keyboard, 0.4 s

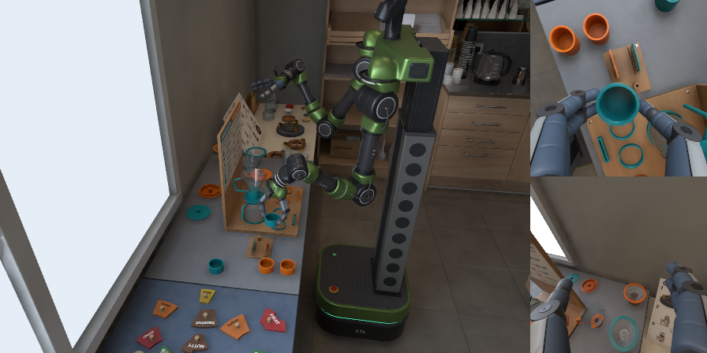R -38 678 1914, -91 34 -25, -27 0 96, 126, tips 0 -75 146, 12 74 147, -12 74 147. L 20 953 1261, -14 96 -23, -86 0 51, 48, tips 0 33 145, 12 -33 147, -12 -33 147. Base. Camera 1075, 0 52 85, 100 1 0

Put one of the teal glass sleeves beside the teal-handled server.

L> d34 f19 w85 q1 x15
